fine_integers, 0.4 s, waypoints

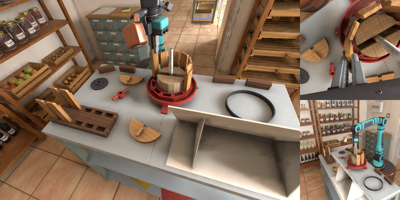R 631 -77 211, 0 0 -100, 67 74 0, 8. Camera 1179 -123 508, -68 0 -74, 11 99 -10
63086,-7726,21084,11351,29293,26,793

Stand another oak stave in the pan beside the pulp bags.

63276,-7476,19054,11353,29290,23,0
